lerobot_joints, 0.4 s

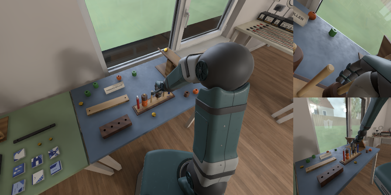R joints -18 25 124 -6 0, 533 172 871, 0 0 -100, 95 31 0, 36, tips 15 21 124, 24 72 126, 6 71 125. Torso joints 588. Base. Camera 13 183 1530, 58 8 -81, 13 -99 0
{"j1.pos": -18.2, "j2.pos": 24.7, "j3.pos": 124.5, "j4.pos": -6.2, "j5.pos": 0.3, "grip.pos": 37, "thumb_x.pos": 15.0, "thumb_y.pos": 20.5, "thumb_z.pos": 124.4, "index_x.pos": 23.9, "index_y.pos": 71.7, "index_z.pos": 125.5, "middle_x.pos": 5.9, "middle_y.pos": 71.0, "middle_z.pos": 125.4, "t1.pos": 588.1, "forward.pos": 0.0, "left.pos": 0.0, "turn_left.pos": 0.0}

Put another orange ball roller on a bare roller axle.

{"j1.pos": -17.7, "j2.pos": 14.7, "j3.pos": 122.8, "j4.pos": 5.4, "j5.pos": 0.1, "grip.pos": 55, "thumb_x.pos": 14.9, "thumb_y.pos": 12.5, "thumb_z.pos": 124.4, "index_x.pos": 23.9, "index_y.pos": 80.5, "index_z.pos": 125.5, "middle_x.pos": 5.9, "middle_y.pos": 81.6, "middle_z.pos": 125.4, "t1.pos": 588.1, "forward.pos": 0.0, "left.pos": 0.0, "turn_left.pos": 0.0}
